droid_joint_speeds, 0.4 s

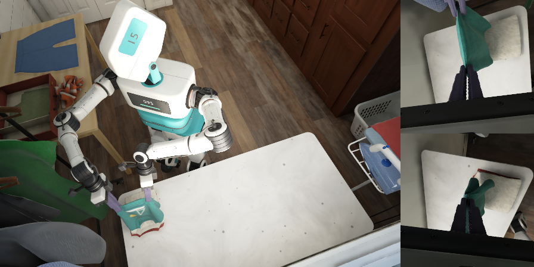R joints 91 15 -80 71 -91 78 -74, 586 11 1033, 18 32 -93, -74 -58 -35, 6. L joints 122 29 -117 112 -92 68 27, 504 117 1032, 41 3 -91, -74 -58 -35, 5. Torso joints 389. Base. Camera 707 517 2115, -46 -23 -86, -34 94 -7

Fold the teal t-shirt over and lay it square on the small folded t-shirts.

[-0.04, -0.25, 0.02, -0.49, -0.03, -0.18, -0.32, 0.94, -0.07, -0.01, -0.09, -0.19, -0.18, -0.03, -0.12, 0.99, 0.000, 0.000, 0.000, 0.000]
